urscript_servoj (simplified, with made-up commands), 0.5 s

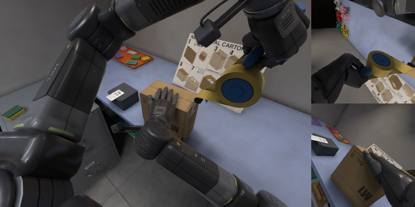R joints 55 -18 -77 93 -11 -87 62, 410 266 938, 44 19 -88, 81 35 48, 30, tips 56 104 74, 27 144 96, 4 153 102, -18 145 97, -41 125 83. L joints 113 28 -69 103 85 -86 -38, 484 54 1197, 71 26 -65, 3 92 40, 16, tips 12 -31 124, 18 -62 125, 3 -61 126, -13 -54 121, -27 -56 108. Torso joints 263. Base. Head 35 40. Camera 94 50 1358, 59 44 -68, 57 -82 -4
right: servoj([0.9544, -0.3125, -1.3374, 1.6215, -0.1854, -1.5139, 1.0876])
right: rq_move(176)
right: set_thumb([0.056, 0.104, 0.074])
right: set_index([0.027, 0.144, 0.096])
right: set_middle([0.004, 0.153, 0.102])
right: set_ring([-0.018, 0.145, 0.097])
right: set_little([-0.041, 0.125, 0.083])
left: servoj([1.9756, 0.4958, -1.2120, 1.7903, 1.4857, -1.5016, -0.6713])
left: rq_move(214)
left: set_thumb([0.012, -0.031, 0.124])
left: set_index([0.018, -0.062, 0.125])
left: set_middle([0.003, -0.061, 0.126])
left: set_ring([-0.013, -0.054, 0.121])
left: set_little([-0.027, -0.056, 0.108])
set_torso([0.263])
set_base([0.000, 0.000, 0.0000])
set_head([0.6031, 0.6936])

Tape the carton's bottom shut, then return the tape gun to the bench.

right: servoj([0.9492, -0.3177, -1.3192, 1.5955, -0.1453, -1.5268, 1.0764])
right: rq_move(215)
right: set_thumb([0.054, 0.105, 0.075])
right: set_index([0.025, 0.136, 0.104])
right: set_middle([0.004, 0.145, 0.110])
right: set_ring([-0.019, 0.140, 0.103])
right: set_little([-0.041, 0.125, 0.082])
left: servoj([2.0157, 0.1149, -1.4802, 1.6004, 1.3909, -1.6851, -0.6525])
left: rq_move(254)
left: set_thumb([0.018, -0.073, 0.103])
left: set_index([0.020, -0.035, 0.113])
left: set_middle([0.004, -0.050, 0.121])
left: set_ring([-0.012, -0.051, 0.119])
set_torso([0.262])
set_head([0.6008, 0.6933])
